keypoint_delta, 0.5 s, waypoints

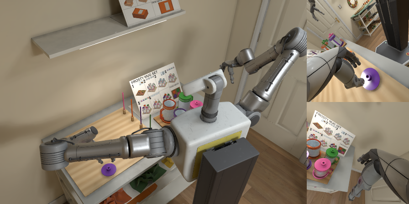R 469 933 1361, 0 100 0, -42 0 91, 104, tips 9 -10 133, 25 112 135, 7 113 135, -11 113 131. L -258 1214 914, 2 100 3, -94 3 -34, 45, tips 14 -20 134, 26 -81 135, 7 -82 135, -11 -43 71. Base. Camera 1320, 0 64 76, 100 -1 0

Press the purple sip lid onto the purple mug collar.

R500500500 L500570500495500498504500501t500500500m500500500r500500500 B500500500
